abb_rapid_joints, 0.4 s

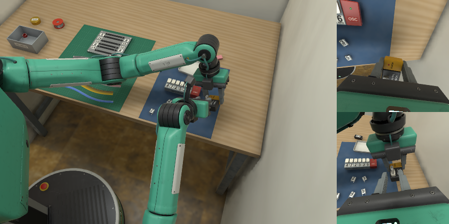R joints 62 12 -56 94 -144 67 4, 710 93 175, 64 50 -58, 75 -57 33, 29. L joints 63 12 -31 66 -128 101 81, 770 124 119, 14 -33 -93, 76 -57 32, 44. Torso joints 544. Camera 474 -360 896, 13 52 -85, 97 -26 -1
T_ROB_R: MoveAbsJ [61.8,11.6,-56.2,93.6,-144.1,67.1,3.6], vmax, fine, tool0;
T_ROB_R: g_MoveTo 28.6;
T_ROB_L: MoveAbsJ [62.9,12.2,-31.3,65.8,-127.9,101.1,81.4], vmax, fine, tool0;
T_ROB_L: g_MoveTo 44.2;
Set_torso [544.1];

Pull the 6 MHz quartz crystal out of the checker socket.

T_ROB_R: MoveAbsJ [61.3,9.4,-57.1,88.8,-145.5,63.0,2.3], vmax, fine, tool0;
T_ROB_R: g_MoveTo 24.2;
T_ROB_L: g_MoveTo 34.4;
